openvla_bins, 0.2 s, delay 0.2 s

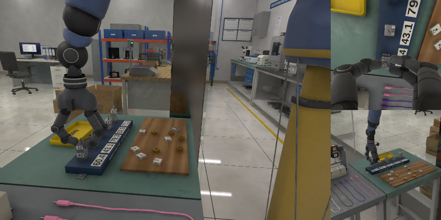R -256 104 620, -4 95 30, 100 4 0, 17, tips 0 -20 159, 15 19 160, -15 19 160. Base. Camera 373, 3 -95 -31

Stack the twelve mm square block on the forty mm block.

128 128 128 128 128 128 27 128 120 132 128 135 131 128 134 130 128 128 128
